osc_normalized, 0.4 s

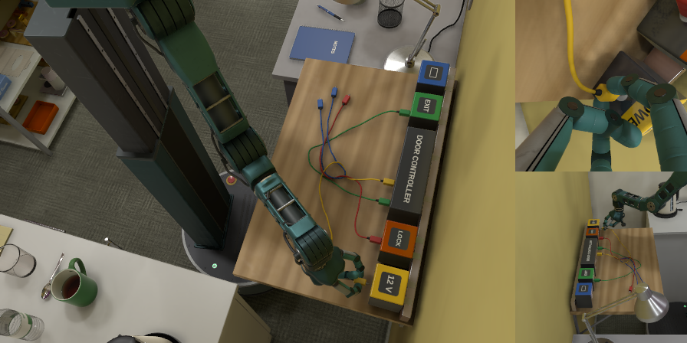R 474 -349 45, 62 -5 -78, 78 -6 62, 23, tips 0 29 107, 13 8 151, -13 8 151. Base. Camera 467 -626 1207, -21 41 -89, 98 15 -16

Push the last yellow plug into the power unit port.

[0.053, -0.014, -0.003, 0.001, 0.016, 0.031, 0.88, 0.000, 0.000, 0.000, 0.000, 0.000, 0.000, 0.000, 0.000, 0.000, 0.000, 0.000, 0.000]
